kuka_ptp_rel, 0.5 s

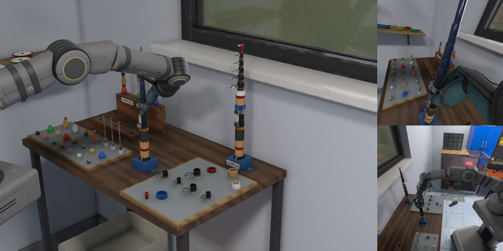R joints 33 66 7 45 44 72 -55, 597 -137 189, -19 51 -84, 93 36 0, 10, tips 15 23 105, 13 54 105, 6 38 55. Torso joints 564. Base. Camera -677 -905 748, 83 41 -38, 43 -90 -2

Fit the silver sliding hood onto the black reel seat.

PTP_REL {A1 -0.40, A2 2.27, A3 -0.01, A4 -4.29, A5 -0.75, A6 2.58, A7 0.33}
GRIP(0.0)
SET_thumb({thumb_x -1.4, thumb_y 0.3, thumb_z -0.7})
